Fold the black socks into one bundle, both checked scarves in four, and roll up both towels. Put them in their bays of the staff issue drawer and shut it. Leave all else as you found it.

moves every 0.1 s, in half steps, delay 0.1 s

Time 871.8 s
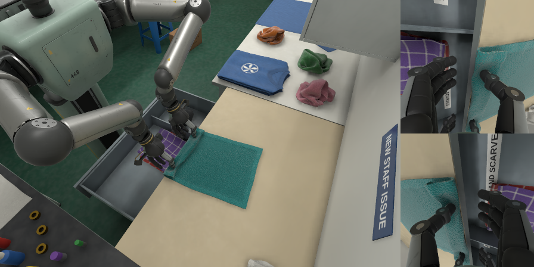C553 R458700358535592484419538545038t500470645i523527647m500527647r477527647e417588312 L478699395532593480582462457040t500532646i523473646m500474646r477473647e493591459

R488502507t500505499 L488502507t500493499
Lt500493499
Lt500493499
Rt500505499 Lt500493499
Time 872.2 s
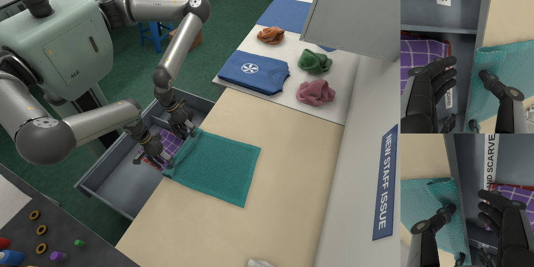C553 R456700359535592484419538545037t500472645i523527647m500527647r477527647e418588312 L477699396532593480582462457038t500529645i523473646m500474646r477473647e493591459

hold
R496502502500500500500t500503500i500499500m500499500r500499500 Lt500496499i500501500m500501500r500501500
R496502502498500496500 L495504503498500496500
R496504502495500491500t500500501 L496506502495500491500t500494499i500502500m500503500r500503500
R498506501493500488500t500501500 L498506501494500489500t500499500i500502500m500502500
R500506500492500486500t500505499i500498500m500498500r500498500 L498506501493500488500t500497499i500501500m500501500r500501500
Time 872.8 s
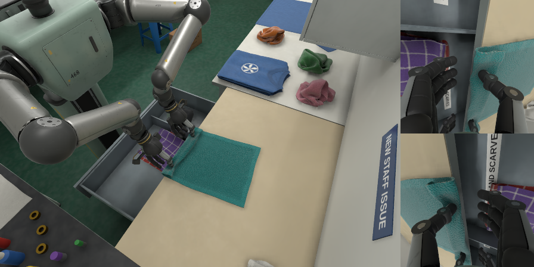C553 R456700359539590482421543544036t500472645i523526647m500526647r477526647e419589313 L477699396536590478580457458035t500528645i523474646m500475646r477475647e493592458

R502504499492500486500t500504500i500497500m500497500r500497500 L500506500493500488500t500494499i500502500m500502500r500502500e497506481
R502504499492500484500t500503500i500499500m500499500r500499500 L500506500492500486500t500497500m500502500r500502500
R500506500492502484500t500506498i500497499m500497499r500497499 L500506500494500485500t500499500i500501500m500501500r500501500
R501506502492502484500t500502500i500498500m500498500r500498500 L500506500494500485500t500495499i500502500m500502500r500502500
